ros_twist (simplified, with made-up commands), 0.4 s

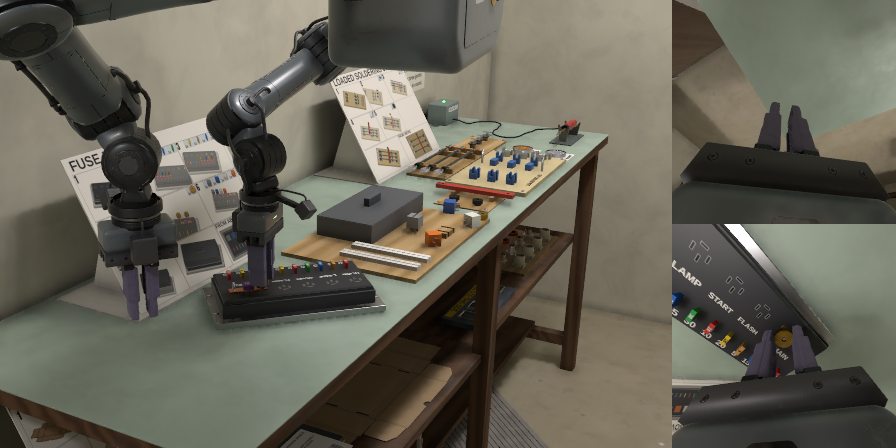R 280 -75 73, 0 1 -100, -8 100 1, 25. L 300 259 152, 0 0 -100, -71 -71 0, 14. Base. Camera -324 1191 649, 33 -89 -33, -94 -35 1

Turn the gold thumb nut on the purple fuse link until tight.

right_twist: {linear: {x: 0.000, y: 0.000, z: 0.000}, angular: {x: 0.00, y: 0.00, z: 0.00}}
right_gripper: {position: 0.040}
left_twist: {linear: {x: 0.000, y: 0.000, z: 0.000}, angular: {x: 0.00, y: 0.00, z: 0.00}}
left_gripper: {position: 0.014}
cmd_vel: {linear: {x: 0.000, y: 0.000}, angular: {z: 0.000}}
